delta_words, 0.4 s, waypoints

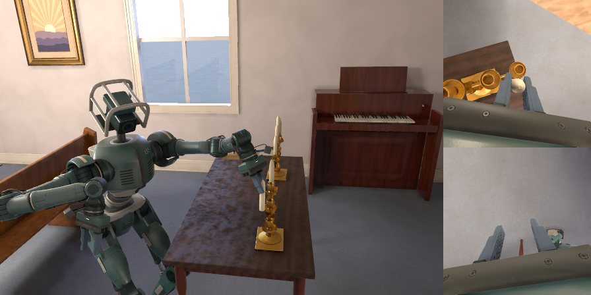R -459 698 973, -16 95 -26, -87 -1 49, 47. L 138 603 1185, 37 87 -31, -65 0 -76, 19. Base. Camera 930, -1 34 94, 100 3 0

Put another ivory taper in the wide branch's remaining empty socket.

R right 0 L right 7 down 4 near 9 tipnear 1 tipright 1 close 19 B500500500
